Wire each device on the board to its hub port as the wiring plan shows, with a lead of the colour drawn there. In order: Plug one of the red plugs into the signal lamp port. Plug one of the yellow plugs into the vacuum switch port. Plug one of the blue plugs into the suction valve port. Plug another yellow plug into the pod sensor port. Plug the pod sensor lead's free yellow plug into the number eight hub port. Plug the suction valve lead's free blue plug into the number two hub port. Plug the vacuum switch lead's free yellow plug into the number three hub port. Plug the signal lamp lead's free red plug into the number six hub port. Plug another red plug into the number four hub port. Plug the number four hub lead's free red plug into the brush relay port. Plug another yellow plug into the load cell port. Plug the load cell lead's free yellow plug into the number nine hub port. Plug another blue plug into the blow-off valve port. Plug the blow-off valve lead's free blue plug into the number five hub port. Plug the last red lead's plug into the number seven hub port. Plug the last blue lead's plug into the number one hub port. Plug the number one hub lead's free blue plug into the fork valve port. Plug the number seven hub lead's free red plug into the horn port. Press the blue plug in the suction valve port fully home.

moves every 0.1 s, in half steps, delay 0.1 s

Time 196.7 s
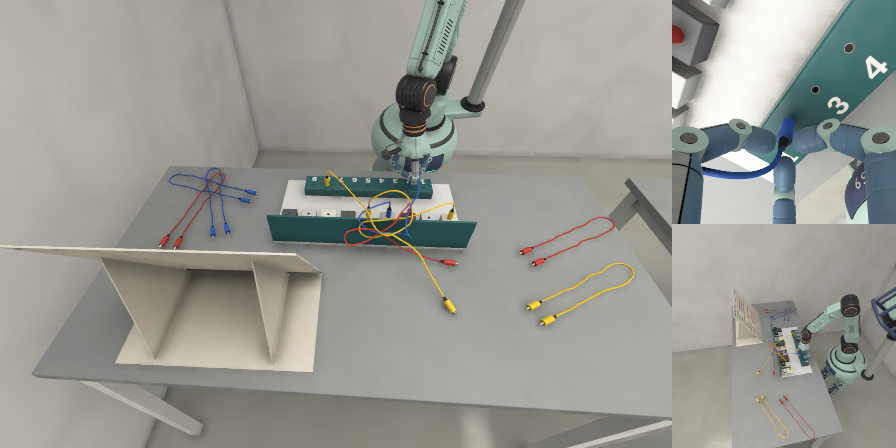C548 R550651428511599493502507600016t500485632i514508633m486508632e568520477

Rt500504500i496498500m504497500
R500504502t500504500i496498500m504498500
R500506502t500504500i496498500m504498500
R501510502t500504500i496497500m504498500
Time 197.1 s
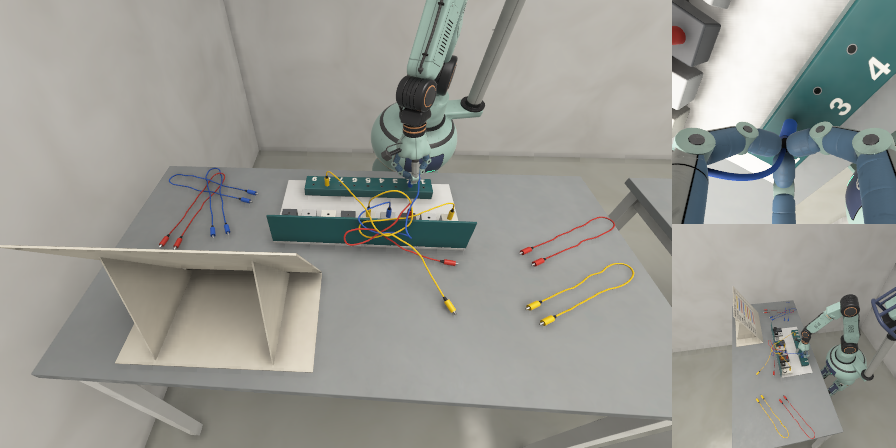C548 R550652428511599493502507600004t500490632i509505633m491505632e568520477

R501512504t500499500i496497500m499500500
R501514504t500503498i495497496m504497497
R500516502t500507495i491495492m510495493
R500516500t500511493i489494491m514493490
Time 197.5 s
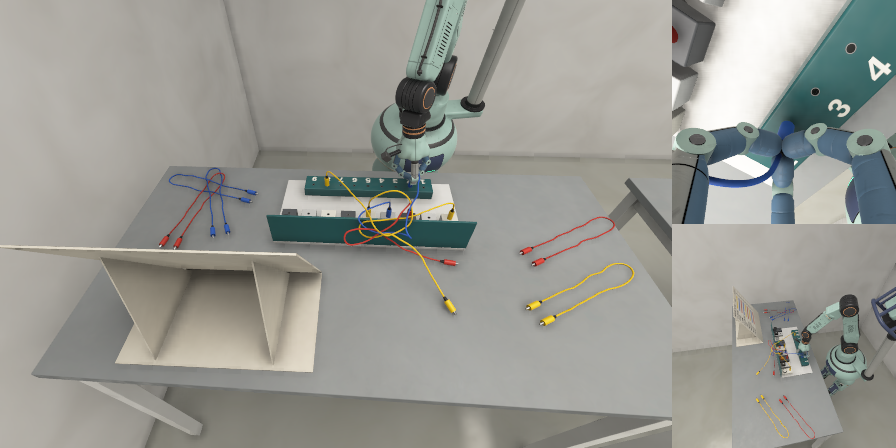C548 R550653428511599493502507600004t500489632i507504632m490505632e567520476

hold
R502510500
hold
hold
